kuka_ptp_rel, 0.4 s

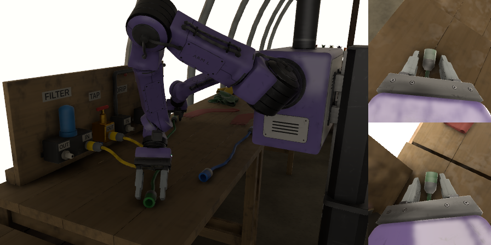R joints 92 37 63 67 -101 -75 -64, 695 -381 24, 43 -48 -77, -75 -66 0, 49. L joints 129 32 21 123 -52 -91 28, 335 337 24, -28 58 -77, 90 44 0, 52. Torso joints 720. Base. Camera -117 974 432, 47 -84 -26, -87 -49 1

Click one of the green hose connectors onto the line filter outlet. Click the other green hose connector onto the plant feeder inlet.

R: PTP_REL {A1 0.05, A2 -0.17, A3 -0.02, A4 -0.34, A5 0.24, A6 0.05, A7 -0.29}
R: GRIP(19.1)
L: PTP_REL {A1 0.04, A2 -0.10, A3 -0.02, A4 -0.04, A5 0.11, A6 -0.02, A7 -0.07}
L: GRIP(18.9)
